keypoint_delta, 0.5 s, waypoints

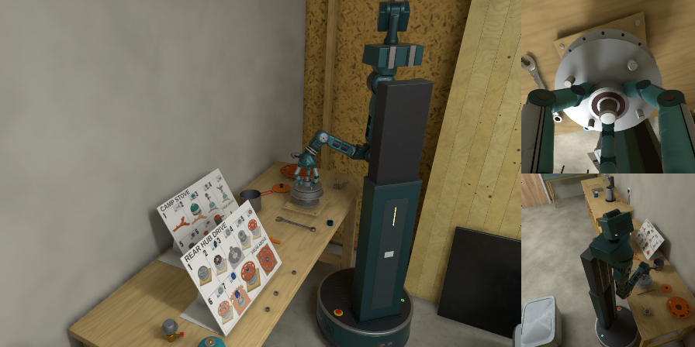R 215 854 1728, 0 100 0, 96 0 28, 44, tips 0 -30 151, 26 15 151, -27 16 152. Base. Camera 996, -1 42 91, 100 2 0

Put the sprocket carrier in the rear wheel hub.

R501501500495500498504500501t500498500i502501500m499501500 B500500500
